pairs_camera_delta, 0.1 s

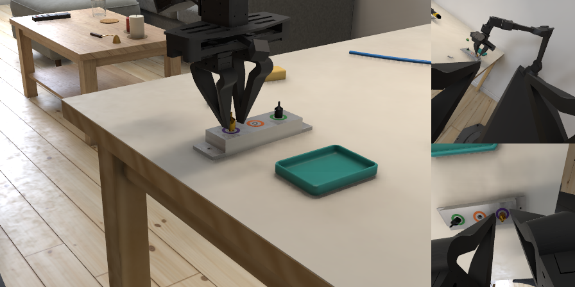R 17 -33 656, 0 91 40, -73 27 -63, 22. L -329 -265 722, 76 37 -53, -58 4 -81, 66. Camera 275, 0 -92 -40

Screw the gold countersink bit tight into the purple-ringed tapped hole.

R: rotation rx=+0.1 ry=-22.9 rz=-10.1 | L: position x=+0 y=+0 z=+0 rotation rx=+0.0 ry=+0.0 rz=-0.1
